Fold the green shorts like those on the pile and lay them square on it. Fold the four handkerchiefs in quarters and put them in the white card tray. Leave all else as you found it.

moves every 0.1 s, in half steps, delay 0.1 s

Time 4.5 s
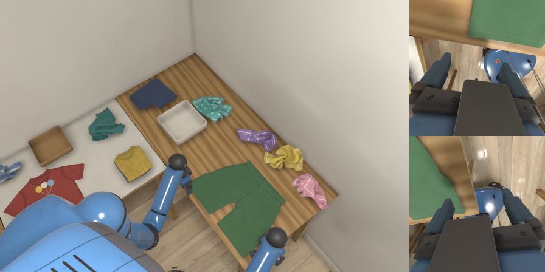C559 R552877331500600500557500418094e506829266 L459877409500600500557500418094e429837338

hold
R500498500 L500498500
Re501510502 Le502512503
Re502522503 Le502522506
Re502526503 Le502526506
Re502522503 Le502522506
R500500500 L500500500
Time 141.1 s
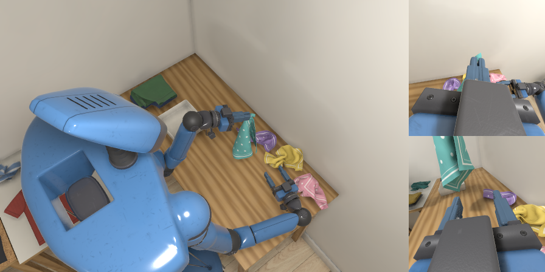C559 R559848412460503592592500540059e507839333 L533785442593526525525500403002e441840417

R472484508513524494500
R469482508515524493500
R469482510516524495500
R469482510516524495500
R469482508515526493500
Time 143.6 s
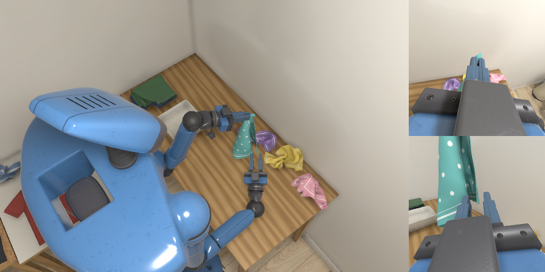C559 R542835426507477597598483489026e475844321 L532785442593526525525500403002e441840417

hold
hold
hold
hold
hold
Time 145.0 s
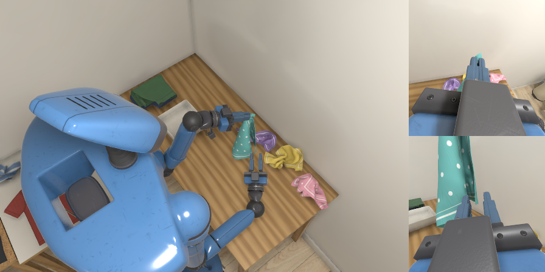C559 R542835426507477597598483489026e475844321 L532785442593526525525500403002e441840417

R506496513
R506494517
R503494519
R503494519
R503494519
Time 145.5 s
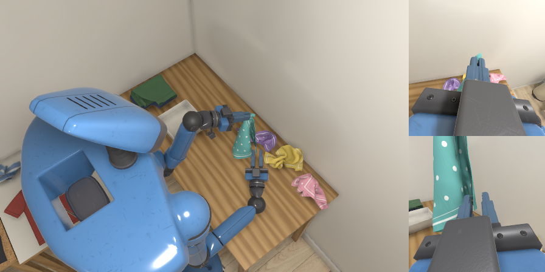C559 R544834431507477597598483489021e477845323 L533785442593526525525500403002e441840417

R500496519
R500496514
R502496511
hold
hold
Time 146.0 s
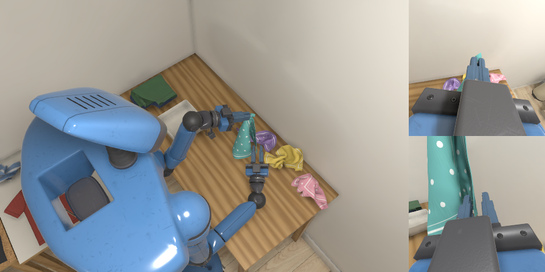C559 R544833435507477597598483489021e480844325 L532785442593526525525500403002e441840417

hold
hold
hold
R498500501500500500479
hold
hold
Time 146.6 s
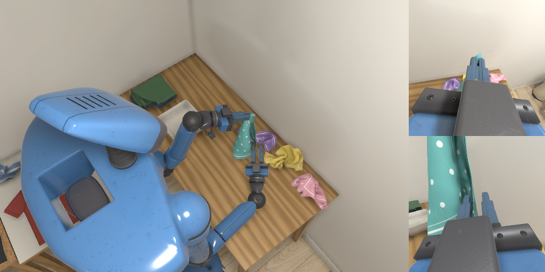C559 R544833435507477597598483489020e480844325 L532785442593526525525500403002e441840417

hold
hold
hold
hold
hold
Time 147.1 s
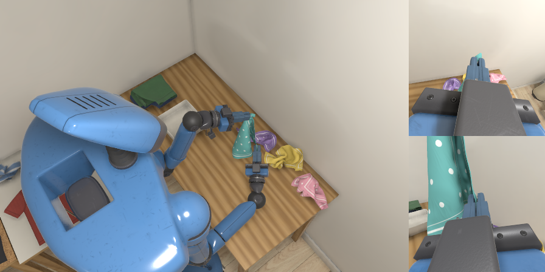C559 R544833435507477597598483489005e480844325 L532785442593526525525500403002e441840417

hold
hold
hold
hold
R505498492495500496500 L498506504498502501500
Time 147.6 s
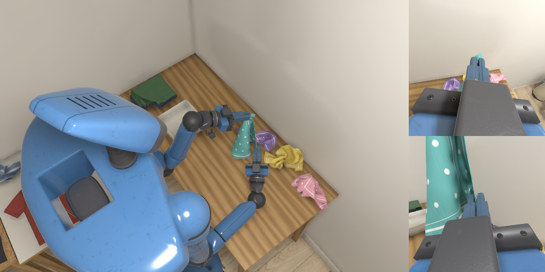C559 R544833435507477597598483489005e480844325 L532785442593526525525500403002e441840417

R508500486487500491500 L495512508497506502500
R513500480481500486500 L493520511497508502500
R516500476478498483500 L491526513495510503500
R516500473474498481500 L492530514494512502500
R516500473474498481500 L492532514494512502500
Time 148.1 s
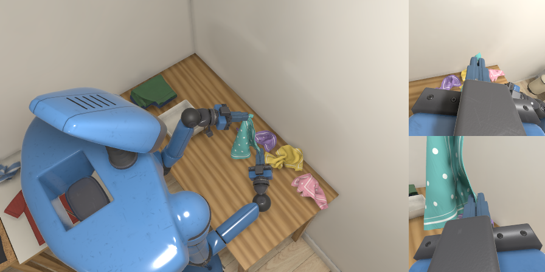C559 R547833430504492600595471494005e480844324 L531790445594528517519497402002e437841419

R517498475474498481500 L493532511495512503500
R516496476474500481500 L493532511495512503500
R514496477475500480500 L495536510493512504500
R514496477475498480500 L495536510493512504500
R514494477474498481500 L496534509495510503500
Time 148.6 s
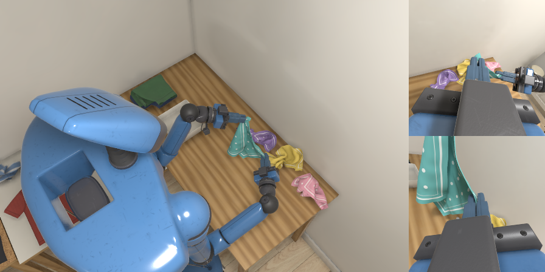C559 R551833423504516599588453504005e482844325 L529800448595532504507492401002e430843419

R512494478474498481500 L496536509495510503500
R510492479474498481500 L497538507495512503500
R512492481475498483500 L497538507495512503500
R510492482475498483500 L497538507495512503500
R510490482475500480500 L499540506495512503500
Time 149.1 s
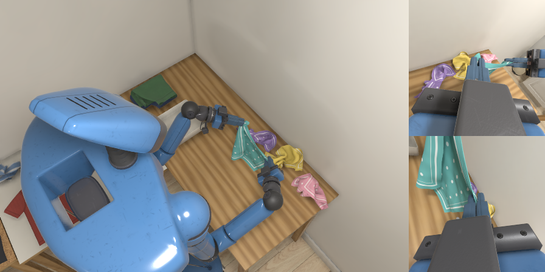C559 R555831416508541591577440521005e489844329 L528811450593535491495486401002e426843419

R508488483474500481500 L500542504495512503500
R506488484474498481500 L500540504495512503500
R505488485474498481500 L501540502495510503500
R506488487475498483500 L503540501493510504500
R505490490480498484500 L503534501495510503500
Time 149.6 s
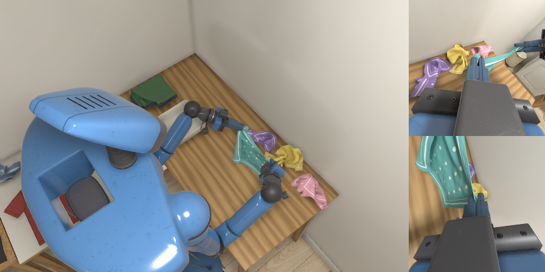C559 R557828412516560578565434538005e495842333 L529823451591537479485480403002e424843419

R505492492486500490500 L501524502499506503500
R501496494492500495500 L498512501499502503500
hold
L498498501500500500500
R500498500
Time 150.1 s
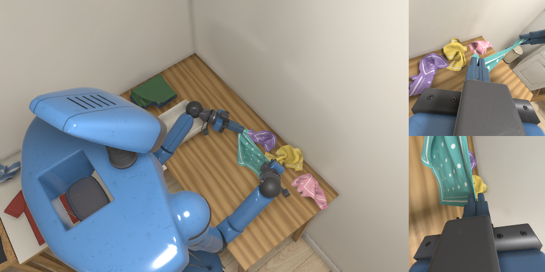C559 R557827411519564574561433542006e496842335 L529826451589538476483479404002e425843419

hold
hold
hold
hold
hold
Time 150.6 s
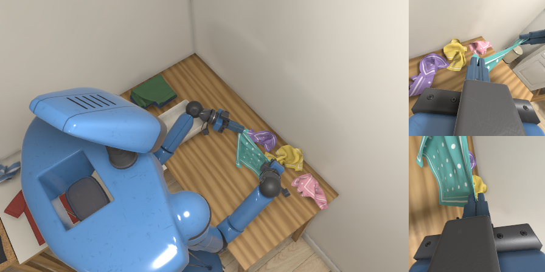C559 R557827411519564574561433542006e496842335 L529826451589537476482479404002e425843419

hold
hold
hold
hold
hold
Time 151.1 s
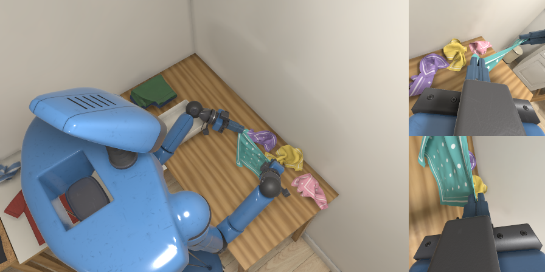C559 R557827411519564574561433542006e496842335 L529826451589537476483479404002e425843419

hold
hold
hold
hold
hold
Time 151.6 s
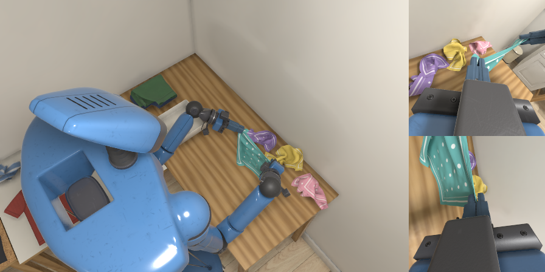C559 R557827411519564574561433542006e496842335 L529826451589537476483479404002e425843419

hold
hold
hold
hold
hold
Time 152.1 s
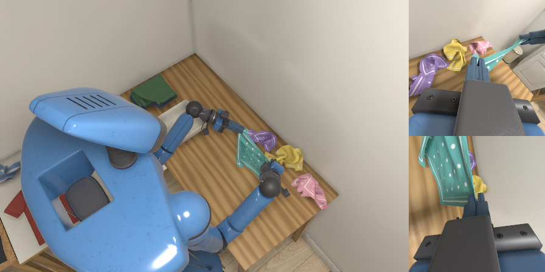C559 R557827411519564574561433542006e496842335 L529826451589537476483479404002e425843419

hold
hold
R498500497 L499500498494496502500
R495500496 L495500496487490501500
R494500494 L492498495481484503500
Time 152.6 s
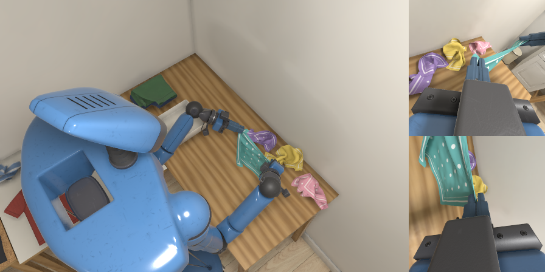C559 R557827411519564574561433542006e496842335 L529826451590537476485475404002e424843419

R490500492 L491498494474478504500
R489500490 L490500492472476504500
R489500493 L489500493472478504500
R490500495 L490500495472478504500
R491500494 L491502494470478505500
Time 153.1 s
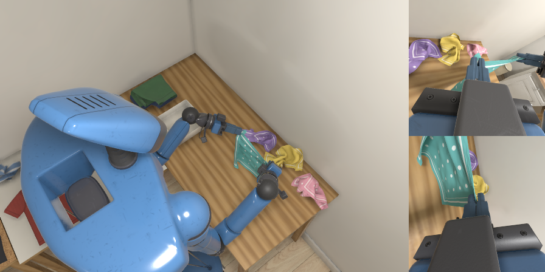C559 R555827409519564574561433542005e494843333 L526826450592536486505452412002e419844414

R490502492 L491500494469478503500
R489502493 L491500494472478504500
R489500493 L490500492472476504500
R491500494 L489502493470476505500
R491500494 L488500493472478504500
